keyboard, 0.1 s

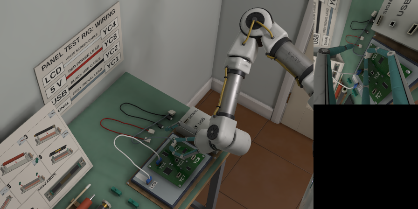R 67 1371 945, -61 65 45, 47 76 -45, 46, tips 0 -51 199, 13 4 200, -19 12 202. Base. Camera 1437, 0 78 63, 100 0 0

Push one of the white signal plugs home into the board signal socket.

> x16 index -3 0 0 middle 6 -4 -2
